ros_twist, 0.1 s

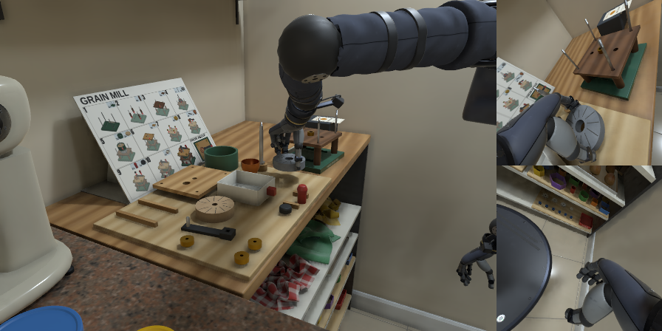R 96 -290 488, -37 0 -93, 93 0 -37, 60, tips 15 9 125, 21 84 126, 4 85 125, -12 85 122, -28 87 109. L 484 258 974, 0 0 -100, -94 34 0, 82, tips 15 1 125, 24 -96 126, 6 -96 125, -10 -42 56, -22 -42 51. Camera -155 956 1308, 71 -61 -35, -65 -76 -1

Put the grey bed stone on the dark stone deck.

right_twist: {linear: {x: 0.000, y: 0.000, z: 0.000}, angular: {x: 0.00, y: 0.00, z: 0.00}}
right_gripper: {position: 0.060}
right_thumb: {thumb_x: 0.000, thumb_y: 0.000, thumb_z: 0.000}
right_index: {index_x: 0.000, index_y: 0.000, index_z: 0.000}
right_middle: {middle_x: 0.000, middle_y: 0.000, middle_z: 0.000}
right_ring: {ring_x: 0.000, ring_y: 0.000, ring_z: 0.000}
right_little: {little_x: 0.000, little_y: 0.000, little_z: 0.000}
left_twist: {linear: {x: 0.004, y: -0.010, z: 0.097}, angular: {x: 0.00, y: 0.01, z: 0.09}}
left_gripper: {position: 0.067}
left_thumb: {thumb_x: 0.000, thumb_y: 0.000, thumb_z: 0.000}
left_index: {index_x: 0.000, index_y: 0.000, index_z: 0.000}
left_middle: {middle_x: 0.000, middle_y: 0.000, middle_z: 0.000}
left_ring: {ring_x: 0.000, ring_y: 0.000, ring_z: 0.000}
left_little: {little_x: 0.000, little_y: 0.000, little_z: 0.000}
